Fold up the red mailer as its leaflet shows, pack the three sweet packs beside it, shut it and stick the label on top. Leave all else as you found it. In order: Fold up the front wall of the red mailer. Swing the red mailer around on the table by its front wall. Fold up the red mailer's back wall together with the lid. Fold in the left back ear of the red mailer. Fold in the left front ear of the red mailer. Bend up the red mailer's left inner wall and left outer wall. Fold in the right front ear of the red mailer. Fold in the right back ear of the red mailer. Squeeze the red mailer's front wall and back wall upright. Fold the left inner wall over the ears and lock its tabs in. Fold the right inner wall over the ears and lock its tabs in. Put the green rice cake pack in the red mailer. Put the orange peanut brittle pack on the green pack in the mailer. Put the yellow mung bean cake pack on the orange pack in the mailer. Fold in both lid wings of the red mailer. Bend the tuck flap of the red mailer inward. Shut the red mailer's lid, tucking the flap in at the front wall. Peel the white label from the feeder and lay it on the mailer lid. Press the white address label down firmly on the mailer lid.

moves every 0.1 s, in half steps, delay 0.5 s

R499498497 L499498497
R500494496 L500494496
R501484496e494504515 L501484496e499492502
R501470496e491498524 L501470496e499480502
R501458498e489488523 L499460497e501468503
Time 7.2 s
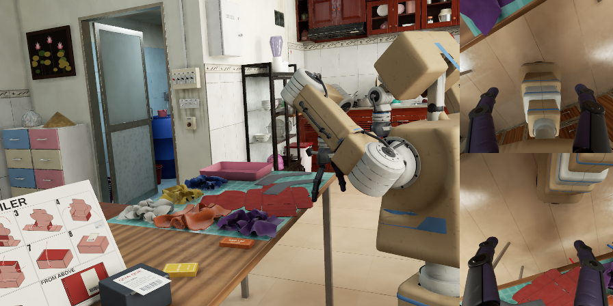C509 R630576600500600500424500435126t500426646i500574647e685497600 L574589559500600500576500565126t500575646i500426647e549506510

R499450497e489480517 L499452497e504462500
R500446496e490472509 L501446496e504458500
R500448496e492464503 L501448496e504458500
R501454496e496462500 L500454496e504462501
R499456497e496460499 L499456497e504462501
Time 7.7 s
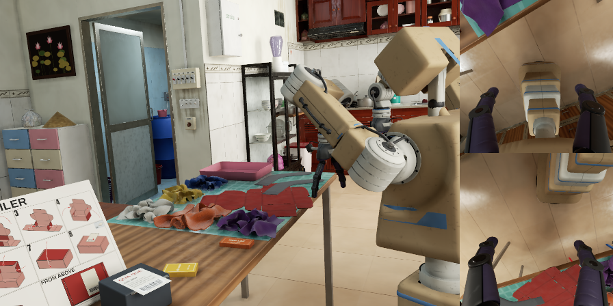C509 R630572600500600500424500435126t500426646i500574647e685497603 L574584558500600500576500565126t500575646i500426647e549504510

R499460497e496460499 L501460498e501464503
R500456496e496458499 L501456496e502462501
R500454496e496458499 L500454496e502462501
R500454496e496458499 L500456496e502460501
R501460496e497460501 L500460496e501464503
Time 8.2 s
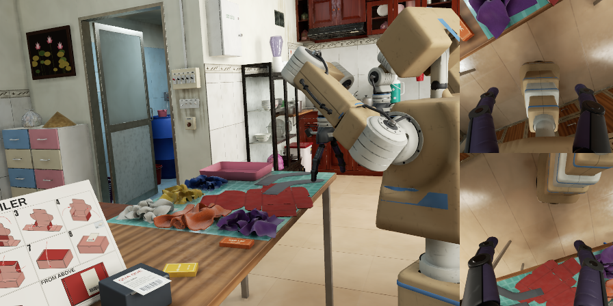C509 R630559600500600500424500435126t500426646i500574647e684489605 L574571558500600500576500565126t500575646i500426647e550493510

R501456498e498460499 L499456497e501462503
R499456497e496460500 L499458497e501464503
R500456496e496458500 L501456498e501462503
R500462496e497460503 L501462496e500464504
R501470496e496466505 L500470496e498470506
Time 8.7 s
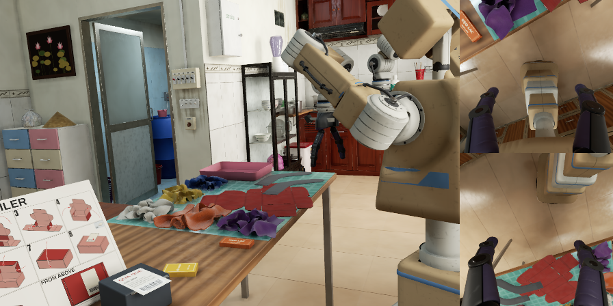C509 R630547600500600500424500435126t500426646i500574647e684475604 L574559558500600500576500565126t500575646i500426647e551480510

R501482498 L500484496e496486505
R499492497
hold
hold
hold
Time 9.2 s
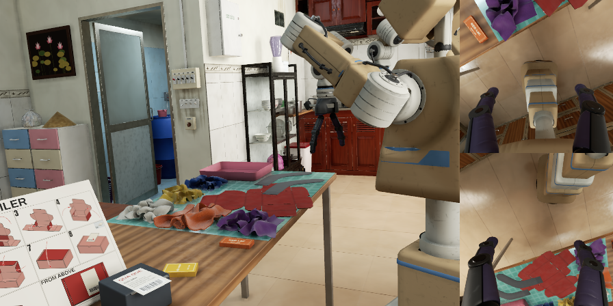C509 R630537600500600500424500435126t500426646i500574647e684464604 L574550559500600500576500565126t500575646i500426647e550470510

hold
hold
hold
hold
hold
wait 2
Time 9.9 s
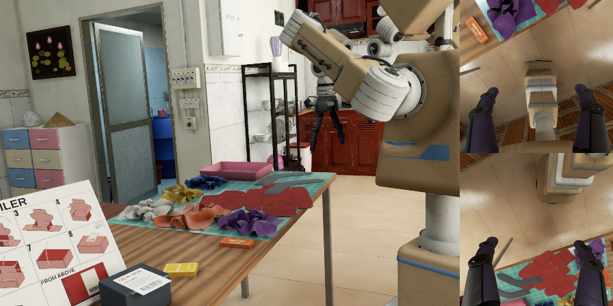C509 R630536600500600500424500435126t500426646i500574647e684464604 L574549559500600500576500565126t500575646i500426647e550470511

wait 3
Lt500492503i500504502
Lt500463510i500519507
Lt500430507i500542510
Lt500408489i500554508
Lt500421476i500550502
Lt500454478i500532499
Lt500479486i500509499
Lt500488491i500510500
Lt500494493i500523490
Lt500510500i500525473
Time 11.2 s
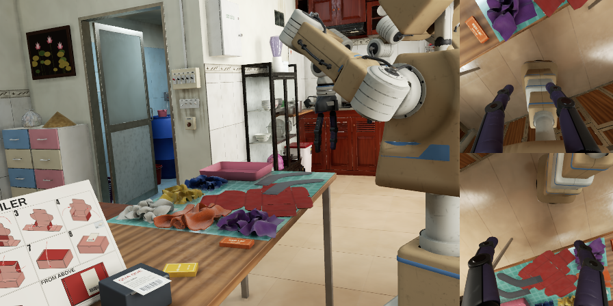C509 R630536600500600500424500435126t500426646i500574647e684464604 L574549559500600500576500565009t500493650i500468657e550470511

Lt500516500i500522456
Lt500520502i500514459
Lt500518505i500513468
Lt500509502i500502486
Li500498497
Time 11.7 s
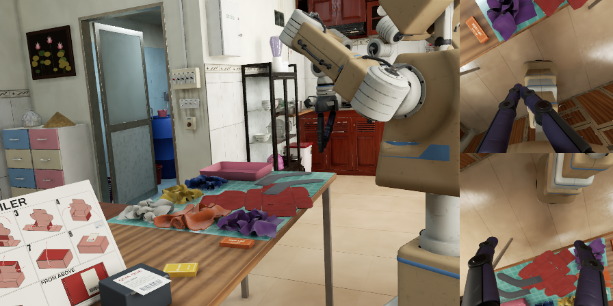C509 R630536600500600500424500435126t500426646i500574647e684464604 L574549559500600500576500565000t500480644i500473656e550470511

Rt500501500i500499500 Lt500501500i500500496
R494506487502492501500t500512500i500488500 L497502497501490498500i500501496
R485520473506478500500e482492491 L494510498501476496500t500499500e489506496
R471538454511462500500t500511499i500489499e465480480 L489520500505458493500i500501498e480504490
R459552439514448503500t500507499i500490499e446484479 L485530501506438490500t500499501e466516489
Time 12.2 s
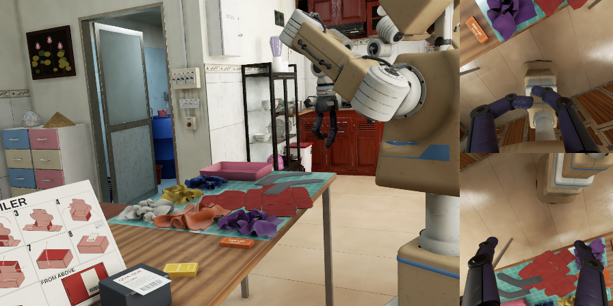C509 R630536600500600500424500435126t500426646i500574647e684464604 L574549559500600500576500565000t500500645i500487613e550470511

R452564430515438506500t500506500i500489500e432498486 L481536499505424487500t500499501i500501499
R451570427512434507500t500505500i500488500 L480542501504416484500
R452570425510434508500t500506500i500488499 L480542503502414484500
R452568425508436512500t500507500i500488495 L481540504501414481500
R452568425507436516500t500508500i500488489 L482540502499414480500
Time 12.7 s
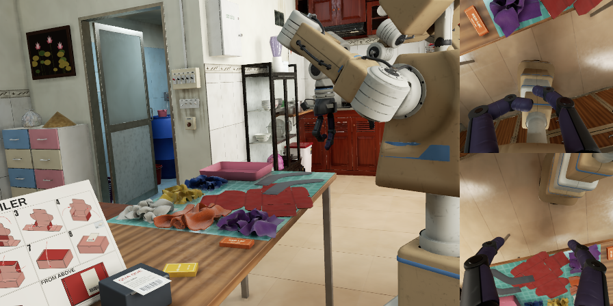C509 R627541595500600504435503424107t500438646i500561647e680462602 L573552559502600501564498577000t500501645i500487609e548470509

R452570425504436517500t500508500i500487485 L484540502496412481500
R453568428503440520500t500508497i500493491 L484538502495414481500
R451570427502442522500t500508494i500496494 L484540502495414479500
R452570430501446524500t500508491i500498498 L482540502493416478500
R452570430500450528500t500511487 L484538502491416479500
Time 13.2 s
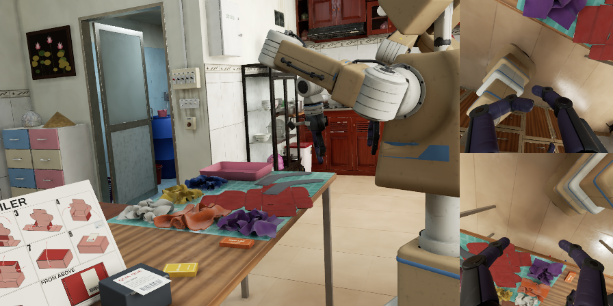C509 R612562576487598513492512401077t500449646i500542644e654467597 L568564561514598510484492598000t500500646i500488608e531485506

R454570431501454530500t500510495i500497499 L483538504491414479500e479542483
R455568433501460530500t500509500i500487495 L485536505492416477500
R458564438499466530500t500498501i500500499 L486538503490414477500
R466550450499474525500t500498495i500503501 L486536503488416476500
R480532469500484517500t500499496i500503501 L486536503488420476500
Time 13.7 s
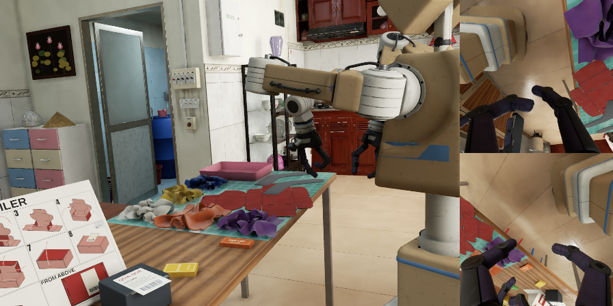C509 R598581557466594503541518411053t500462639i500531631e635485595 L563575562521596519418507557000t500500646i500488608e523500502

Rt500501496i500504501 L486534503490424477500
L490528503490436481500
R503498499i500502501 L493520502492452486500
L497510501497472492500
L500502500499488497500
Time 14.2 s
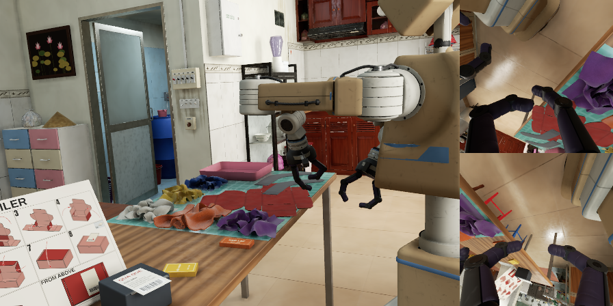C509 R587597541446584489561529427044t500468632i500528630e630509596 L558586564524594526406529482000t500500646i500488608e518512498

hold
L503498499500500500500
hold
hold
L503496499
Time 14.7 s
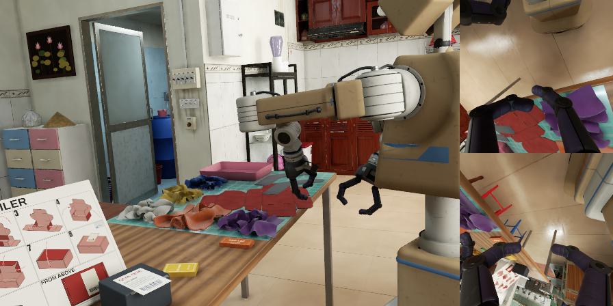C509 R586598540445583488562531428045t500469630i500530631e631510596 L556592565523592530427537443000t500500646i500488608e518518496

R503496497 L505494498
hold
R503496497
L503496499
hold
hold
